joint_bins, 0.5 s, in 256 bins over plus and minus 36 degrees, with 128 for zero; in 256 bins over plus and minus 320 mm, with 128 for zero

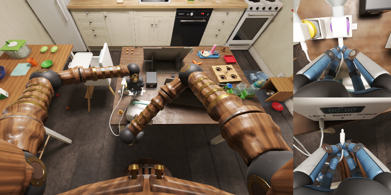R joints -1 71 -131 114 39 -82 -77, 379 76 47, 35 -7 -93, -80 -54 -26, 0, tips 0 -7 179, 10 1 179, 0 11 180, -10 2 181. L joints 33 70 -107 94 -124 71 22, 699 82 121, 20 0 -98, 64 -75 13, 0, tips 0 6 181, 9 -4 183, -2 -10 183, -11 -1 182. Torso joints 587. Base. Head 0 57. Camera 104 2 938, 54 0 -84, 0 -100 0

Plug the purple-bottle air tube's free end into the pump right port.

128 128 128 128 128 128 128 0 128 128 128 128 128 128 128 128 128 128 128 128 130 128 127 132 126 129 131 0 128 128 128 128 128 128 128 128 128 128 128 128 128 128 128 128 128 128
